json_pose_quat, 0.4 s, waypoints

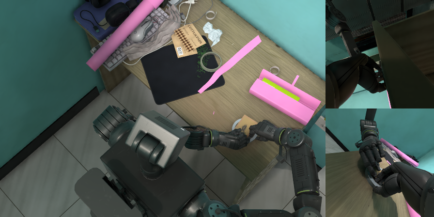R 469 -95 766, -5 27 -96, -16 95 27, 10, tips 13 27 104, 20 49 105, 6 49 105, -9 34 51, -18 34 47. L 441 -62 771, 93 -8 -37, 1 98 -19, 20, tips 9 -16 104, 13 -62 105, 5 -36 62, -8 -34 55, -18 -33 50. Camera -138 -296 2359, 25 31 -92, 71 -70 -4
{"right": {"position": [0.469, -0.095, 0.766], "rotation": [0.012, 0.083, -0.987, -0.137], "gripper": 0.010, "thumb": [0.013, 0.027, 0.104], "index": [0.020, 0.049, 0.105], "middle": [0.006, 0.049, 0.105], "ring": [-0.009, 0.034, 0.051], "little": [-0.018, 0.034, 0.047]}, "left": {"position": [0.441, -0.062, 0.771], "rotation": [0.557, -0.048, 0.825, -0.081], "gripper": 0.020, "thumb": [0.009, -0.016, 0.104], "index": [0.013, -0.062, 0.105], "middle": [0.005, -0.036, 0.062], "ring": [-0.008, -0.034, 0.055], "little": [-0.018, -0.033, 0.050]}}

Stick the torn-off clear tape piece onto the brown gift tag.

{"right": {"gripper": 0.000, "thumb": [0.013, 0.032, 0.103], "index": [0.019, 0.047, 0.105], "middle": [0.005, 0.047, 0.104]}, "left": {"position": [0.440, -0.063, 0.771], "rotation": [0.556, -0.048, 0.826, -0.081], "gripper": 0.023, "thumb": [0.021, -0.014, 0.105], "index": [0.013, -0.061, 0.105]}}
